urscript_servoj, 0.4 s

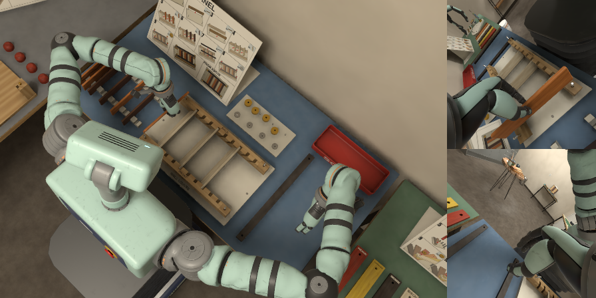R joints 91 89 -86 100 -120 149 -31, 363 -400 1048, 0 0 -100, -100 0 0, 35, tips 13 15 104, 18 63 105, 3 63 106. L joints 61 67 -49 129 119 -93 11, 355 166 977, 0 30 -95, 0 95 30, 0, tips 13 -31 105, 13 -47 105, 6 -37 56. Torso joints 259. Base. Camera 5 -306 2305, 27 18 -95, 67 -74 5
servoj([1.5912, 1.5553, -1.5095, 1.7426, -2.0890, 2.6044, -0.5352]) # right
rq_move(144) # right
set_thumb([0.013, 0.015, 0.104]) # right
set_index([0.018, 0.063, 0.105]) # right
set_middle([0.003, 0.063, 0.106]) # right
servoj([1.0654, 1.1666, -0.8599, 2.2532, 2.0784, -1.6281, 0.1850]) # left
rq_move(255) # left
set_thumb([0.013, -0.031, 0.105]) # left
set_index([0.013, -0.047, 0.105]) # left
set_middle([0.006, -0.037, 0.056]) # left
set_torso([0.259])
set_base([0.000, 0.000, 0.0000])

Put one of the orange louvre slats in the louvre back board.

servoj([1.5924, 1.5577, -1.5078, 1.7465, -2.0875, 2.6056, -0.5332]) # right
rq_move(143) # right
set_thumb([0.012, 0.015, 0.104]) # right
set_middle([0.003, 0.064, 0.106]) # right
servoj([1.3710, 0.8047, -1.1413, 2.1098, 2.0454, -1.8176, 0.5646]) # left
set_thumb([0.013, -0.038, 0.102]) # left
set_index([0.014, -0.039, 0.103]) # left
set_middle([0.005, -0.037, 0.056]) # left
set_base([0.000, 0.000, -0.0001])
